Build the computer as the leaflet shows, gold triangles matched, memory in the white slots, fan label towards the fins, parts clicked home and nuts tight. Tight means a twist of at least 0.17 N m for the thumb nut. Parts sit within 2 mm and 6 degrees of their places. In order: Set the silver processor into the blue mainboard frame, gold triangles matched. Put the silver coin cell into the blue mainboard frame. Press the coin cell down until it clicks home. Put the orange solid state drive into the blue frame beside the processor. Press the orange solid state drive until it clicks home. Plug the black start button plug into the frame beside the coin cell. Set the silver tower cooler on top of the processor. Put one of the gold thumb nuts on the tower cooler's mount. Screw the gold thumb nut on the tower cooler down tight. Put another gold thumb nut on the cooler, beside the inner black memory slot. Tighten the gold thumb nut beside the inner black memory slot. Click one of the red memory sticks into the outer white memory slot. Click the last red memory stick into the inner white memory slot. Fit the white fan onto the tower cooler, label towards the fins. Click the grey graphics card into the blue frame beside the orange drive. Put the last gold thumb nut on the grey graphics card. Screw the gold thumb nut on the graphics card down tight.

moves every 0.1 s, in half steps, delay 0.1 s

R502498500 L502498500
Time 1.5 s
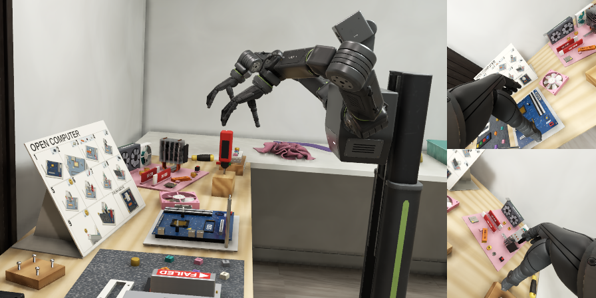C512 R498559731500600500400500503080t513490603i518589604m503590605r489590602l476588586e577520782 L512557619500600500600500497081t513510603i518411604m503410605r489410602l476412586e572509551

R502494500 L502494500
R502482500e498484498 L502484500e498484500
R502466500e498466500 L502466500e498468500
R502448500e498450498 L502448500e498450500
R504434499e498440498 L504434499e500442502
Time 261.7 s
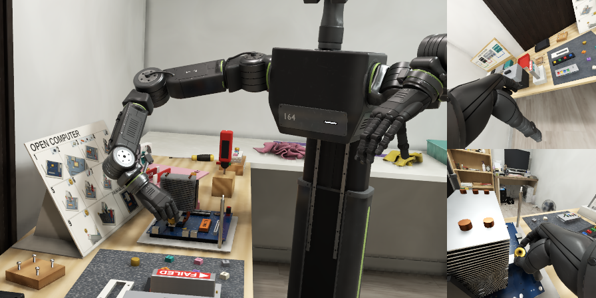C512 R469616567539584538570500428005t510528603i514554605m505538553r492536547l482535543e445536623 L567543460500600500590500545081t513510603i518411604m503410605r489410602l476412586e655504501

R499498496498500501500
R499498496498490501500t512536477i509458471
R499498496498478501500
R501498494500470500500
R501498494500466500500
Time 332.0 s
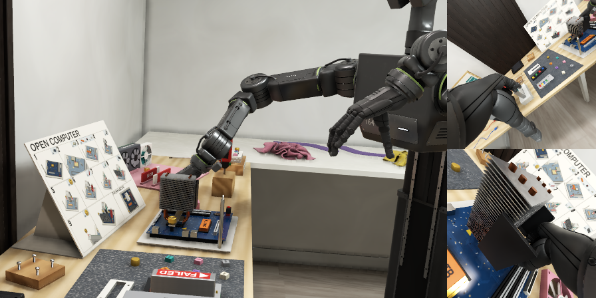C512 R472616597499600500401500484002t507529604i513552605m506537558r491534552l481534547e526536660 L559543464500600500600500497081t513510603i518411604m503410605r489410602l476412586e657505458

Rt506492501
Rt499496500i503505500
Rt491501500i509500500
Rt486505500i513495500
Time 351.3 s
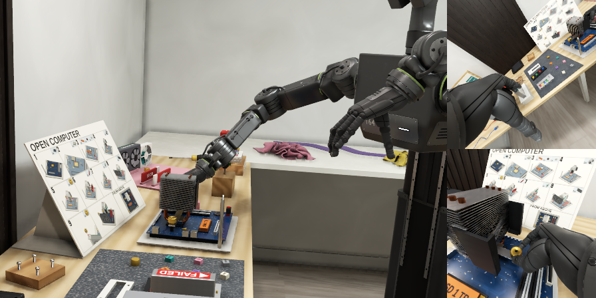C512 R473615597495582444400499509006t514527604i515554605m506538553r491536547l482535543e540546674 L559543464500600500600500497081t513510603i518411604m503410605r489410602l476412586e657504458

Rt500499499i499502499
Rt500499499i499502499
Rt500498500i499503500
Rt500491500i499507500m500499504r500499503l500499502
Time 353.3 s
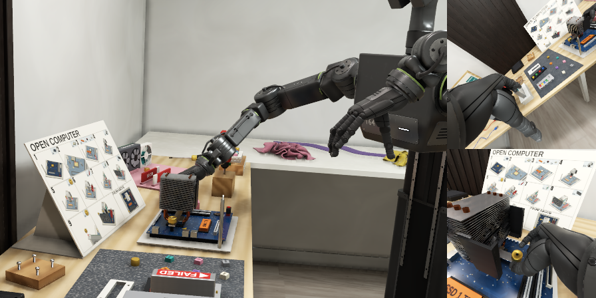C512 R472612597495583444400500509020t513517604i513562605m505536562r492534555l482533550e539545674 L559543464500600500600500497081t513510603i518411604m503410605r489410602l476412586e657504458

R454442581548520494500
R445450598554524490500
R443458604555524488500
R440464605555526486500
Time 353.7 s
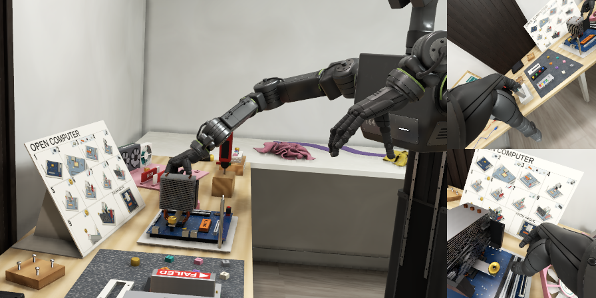C512 R466604608493592462402500518020t513517604i513562605m505536562r492534555l482533550e538538675 L559543464500600500600500497081t513510603i518411604m503410605r489410602l476412586e657504458

R446470597554524485500
R454476581547522487500
R468484556535516488500
R483490532
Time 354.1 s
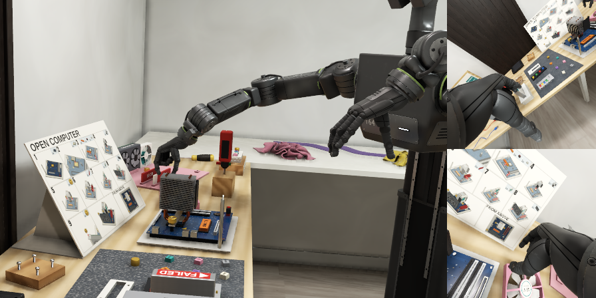C512 R457599624497599490405500530020t513517604i513562605m505536562r492534555l482533550e534536672 L559543464500600500600500497081t513510603i518411604m503410605r489410602l476412586e657504458

hold
R500498506
hold
hold
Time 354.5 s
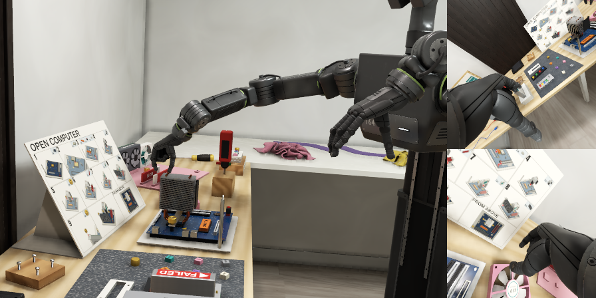C512 R455598628500600499406500534020t513517604i513562605m505536562r492534555l482533550e533536670 L559543464500600500600500497081t513510603i518411604m503410605r489410602l476412586e657504458

hold
Rt500499501i500502501m500500501
Rt500493502i501509502m500501512
Rt500483501i502517501m499511529
Rt500477499i505521499m498536540
Rt500480497i505518497m500547530
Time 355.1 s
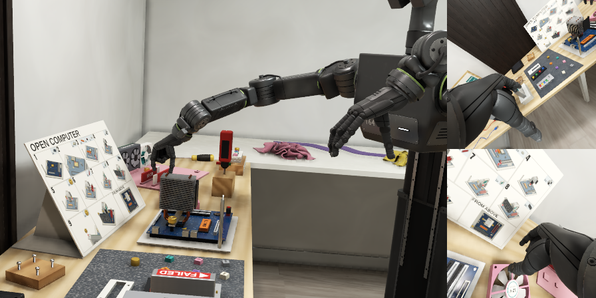C512 R455598628500600499406500534031t513510606i513571607m505537575r492534555l482533550e533536670 L559543464500600500600500497081t513510603i518411604m503410605r489410602l476412586e657504458

Ri505511498m501541515
Rm502525502
hold
Rt500499500
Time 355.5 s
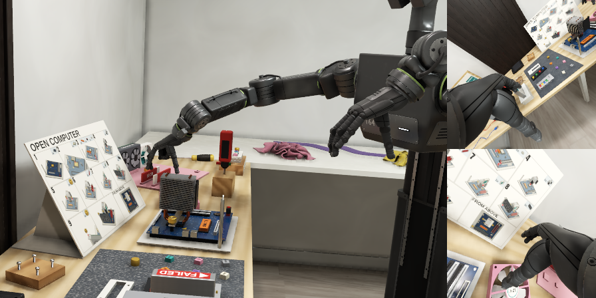C512 R455598628500600499406500534080t513491603i519589604m505585606r492534555l482533550e533536670 L559543464500600500600500497081t513510603i518411604m503410605r489410602l476412586e657504458

hold
B499497500
B497489500
B495478500
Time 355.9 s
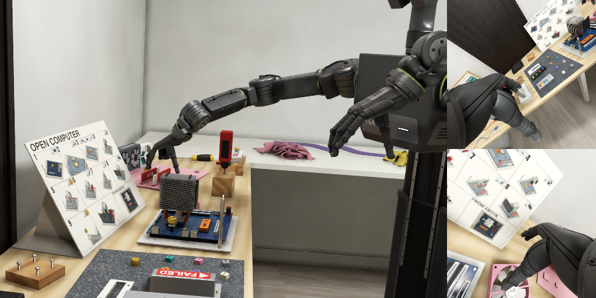C512 R455598628500600499406500534080t513489603i520589604m505590605r492534555l482533550e533536670 L559543464500600500600500497081t513510603i518411604m503410605r489410602l476412586e657504458

B492467500
B490456499
B488448499
B486442499
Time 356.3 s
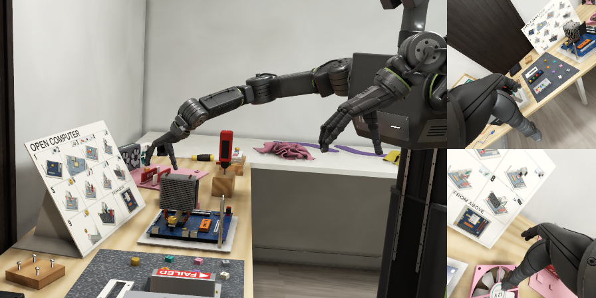C512 R452598640500600500406500534080t513490603i520589604m505590605r492534555l482533550e530536683 L556543476500600500600500496081t513510603i518411604m503410605r489410602l476412586e653504471

B485437499
B485434499
B485434499
B484436499
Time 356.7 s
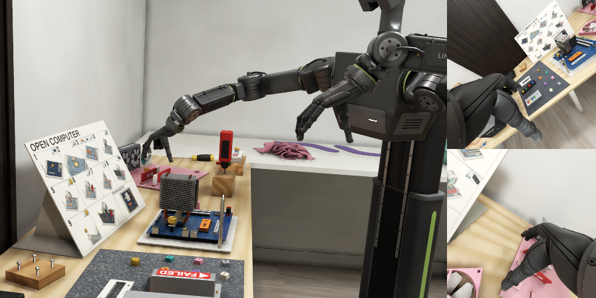C512 R445598667500600499406500534080t513490603i520589604m505590605r492534555l482533550e523536709 L549543502500600500600500496081t513510603i518411604m503410605r489410602l476412586e646505496

B485440499
B487445499
B489453499
B491462500
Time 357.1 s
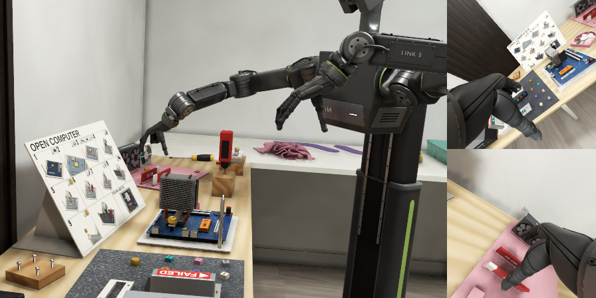C512 R439598693500600499406501535080t513490603i520589604m505590605r492534555l482533550e517536734 L541543529500600500600500496081t513510603i518411604m503410605r489410602l476412586e639504521

B493472500
B496483500
hold
hold
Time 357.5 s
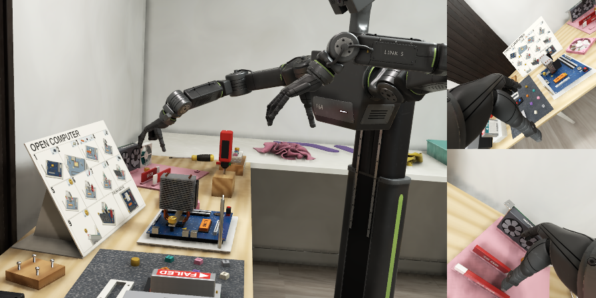C512 R435598706500600499406501535080t513490603i520589604m505590605r492534555l482533550e514536747 L538543541500600500600500496081t513510603i518411604m503410605r489410602l476412586e636505534

hold
hold
hold
R501502503t500501500i500499500m500499500
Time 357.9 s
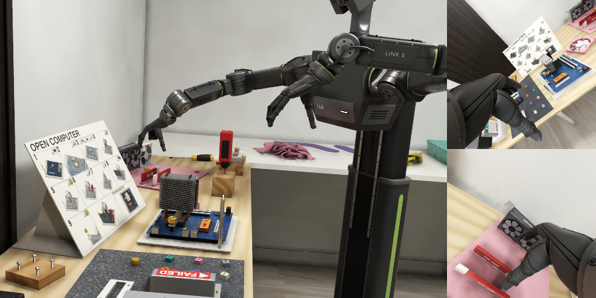C512 R435598705500600500406500535080t513490603i520589604m505590605r492534555l482533550e514536747 L538543540500600500600500496081t513510603i518411604m503410605r489410602l476412586e636504534

R503504499t500506501i500494501m500493500
R502508494t500511501i500489501m500488500
R502512494t500515501i500486501m500488500
R501516496500498500500t500513500i500488500m500488500
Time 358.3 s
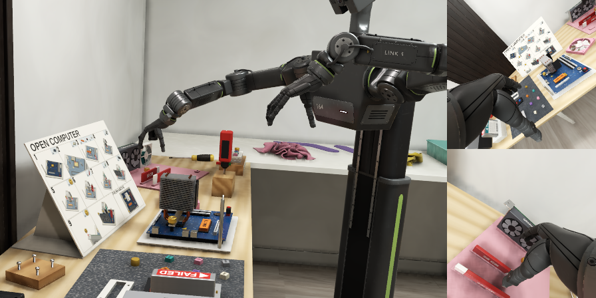C512 R435599705500600499406500535075t513495604i520583605m505583605r492534555l482533550e514537746 L538543541500600500600500496081t513510603i518411604m503410605r489410602l476412586e636504534

R503516499t500512500i500489500m500488500
R503516499t500513500i500490500m500488500
R503516499t500514500i500489500m500488500
R503516499t500504500i500495500m500494500
